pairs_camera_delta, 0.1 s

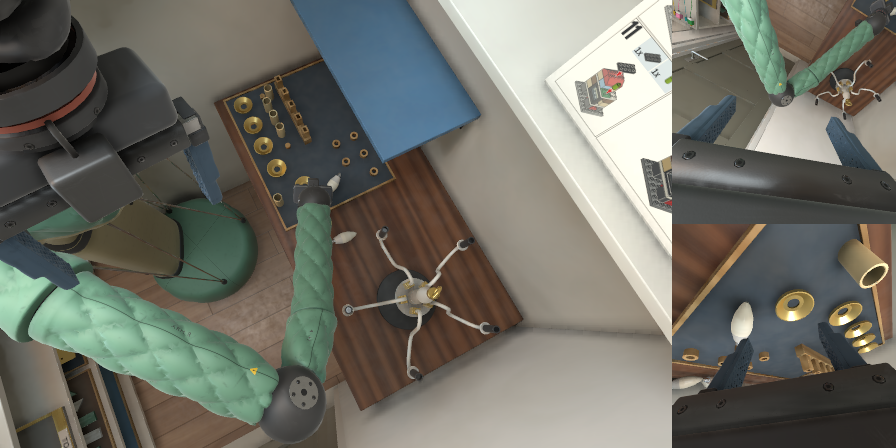R -77 -114 1170, -9 -28 96, -99 -3 -11, 79. L -152 2 288, -5 51 86, 77 -54 36, 110. Base. Camera 1215, 2 -24 -97

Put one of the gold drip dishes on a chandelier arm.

R: position x=-20 y=-8 z=+35 rotation rx=+0.7 ry=+2.7 rz=-7.8 | L: position x=+0 y=-1 z=+0 | base forward=+0 left=+0 turn_left=+0.0
